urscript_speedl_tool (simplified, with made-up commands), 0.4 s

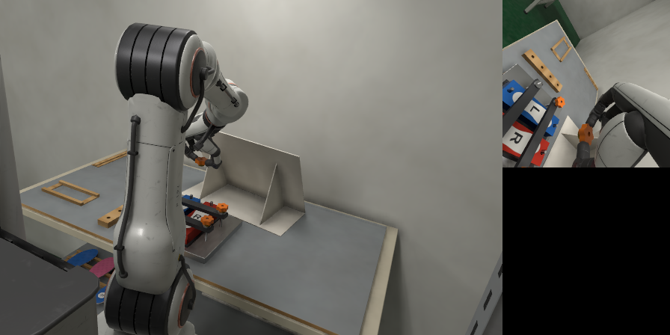R -94 453 1059, 24 88 41, -83 -3 55, 16, tips 24 40 154, 25 91 156, 9 64 89, -14 61 80, -31 59 72. Base. Camera 683, 4 39 92, 99 -11 0

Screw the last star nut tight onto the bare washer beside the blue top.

speedl(in_tool([0.178, 0.146, 0.059, -0.14, 0.00, -0.26]), a=5)
rq_move(253)
set_thumb([0.000, 0.000, 0.000])
set_index([0.000, 0.000, 0.000])
set_middle([0.000, 0.000, 0.000])
set_ring([0.000, 0.000, 0.000])
set_little([0.000, 0.000, 0.000])
set_base([0.000, 0.000, 0.000])
